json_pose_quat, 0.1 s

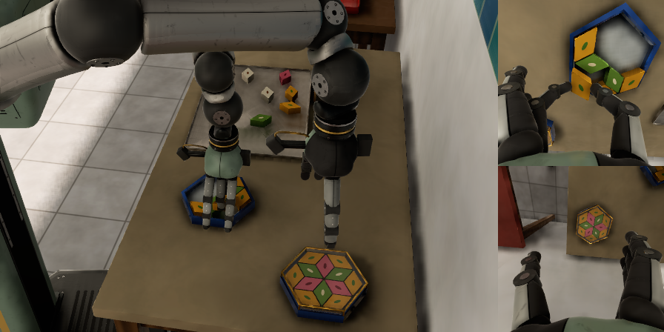R 630 -341 1092, 0 0 -100, 0 100 0, 126, tips 0 -75 145, 23 74 147, 0 74 147, -23 74 147. L 466 -95 870, 0 -2 -100, 19 98 -2, 28, tips 0 24 145, 23 -85 142, 0 -22 146, -23 -89 140. Base. Camera 489 -1002 1741, 2 76 -65, 100 -3 0
{"right": {"position": [0.630, -0.341, 1.092], "rotation": [0.001, 0.000, -1.000, 0.000], "gripper": 0.126, "thumb": [0.000, -0.075, 0.145], "index": [0.023, 0.074, 0.147], "middle": [0.000, 0.074, 0.147], "ring": [-0.023, 0.074, 0.147]}, "left": {"position": [0.466, -0.095, 0.870], "rotation": [0.001, -0.095, -0.995, 0.010], "gripper": 0.028, "thumb": [0.000, 0.024, 0.145], "index": [0.023, -0.085, 0.142], "middle": [0.000, -0.022, 0.146], "ring": [-0.023, -0.089, 0.140]}, "base": [0.000, 0.000, 0.000]}

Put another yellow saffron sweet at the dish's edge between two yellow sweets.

{"right": {"position": [0.630, -0.342, 1.092]}, "left": {"position": [0.467, -0.096, 0.866], "rotation": [0.000, -0.094, -0.995, 0.011], "gripper": 0.013, "thumb": [0.000, 0.020, 0.144], "index": [0.023, -0.084, 0.142], "middle": [0.000, -0.014, 0.144], "ring": [-0.023, -0.093, 0.137]}}
